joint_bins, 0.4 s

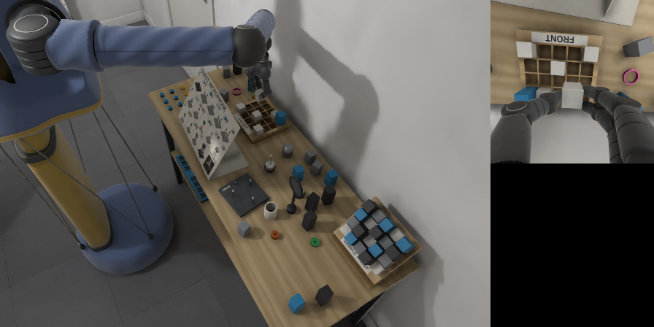R joints 88 23 -111 85 -67 0 56, 828 -91 143, 1 1 -100, -11 99 1, 30, tips 0 -27 176, 15 26 178, -15 26 178. Torso joints 890. Base. Camera 246 -1257 1296, 24 56 -79, 92 -40 0

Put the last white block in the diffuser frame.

121 126 127 121 133 125 124 25 128 128 128 128 128 128 128 128 128 128 128 128 128
